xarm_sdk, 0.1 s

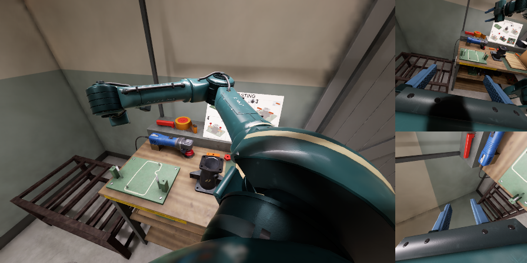R 574 -258 388, 76 -41 -50, -45 22 -87, 45. L 525 323 353, 30 -86 -42, -95 -32 -2, 110. Base. Head -53 35. Camera 81 -71 608, 49 -65 -58, -80 -60 0
right.set_servo_cartesian([573.7, -257.7, 388.4, -120.1, -0.7, -117.7])
right.set_gripper_position(347)
left.set_servo_cartesian([524.9, 323.2, 353.3, -177.8, -65.0, -73.1])
left.set_gripper_position(850)
base.move(0.0, 0.0, 0.0)
head.move(-53.3, 35.4)

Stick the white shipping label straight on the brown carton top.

right.set_servo_cartesian([574.1, -257.1, 388.3, -120.1, -0.7, -117.6])
left.set_servo_cartesian([525.0, 323.5, 352.8, -177.9, -65.0, -73.0])
base.move(-61.7, -21.0, 0.0)
head.move(-53.2, 35.4)
